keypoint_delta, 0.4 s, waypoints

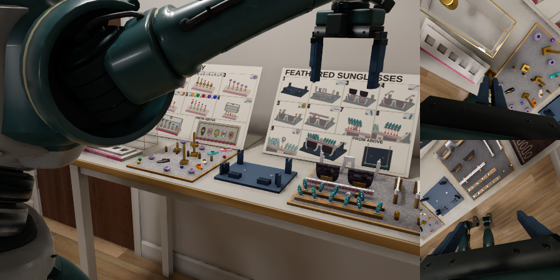R 248 80 680, 0 100 0, 61 0 -79, 110. L -218 260 1101, 1 100 0, 99 -1 -15, 7. Base. Camera 376, 0 28 96, 100 -1 0

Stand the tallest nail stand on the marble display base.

R500500500 L371508551490501502503500498 B500500500
